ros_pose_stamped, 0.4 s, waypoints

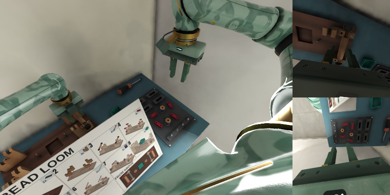R 343 -308 314, -7 0 -100, 93 36 -7, 32. L 545 79 87, 0 0 -100, 32 -95 0, 38. Base. Head -31 50. Camera 106 -40 610, 55 -32 -77, -51 -86 0
right_pose: {position: {x: 0.3431, y: -0.3084, z: 0.3137}, orientation: {x: -0.567, y: -0.823, z: 0.020, w: 0.032}}
right_gripper: {position: 0.0318}
left_pose: {position: {x: 0.5450, y: 0.0791, z: 0.0866}, orientation: {x: -0.987, y: -0.161, z: -0.001, w: 0.002}}
left_gripper: {position: 0.0375}
base: {forward: 0.0000, left: 0.0000, turn_left: 0.000}
head: {pan: -0.535, tilt: 0.881}

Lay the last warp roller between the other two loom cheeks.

right_pose: {position: {x: 0.3422, y: -0.3075, z: 0.3136}, orientation: {x: -0.567, y: -0.823, z: 0.020, w: 0.031}}
left_pose: {position: {x: 0.5120, y: 0.1801, z: 0.1266}, orientation: {x: -0.987, y: -0.163, z: 0.003, w: -0.002}}
base: {forward: 0.0000, left: 0.0001, turn_left: 0.000}
head: {pan: -0.553, tilt: 0.865}
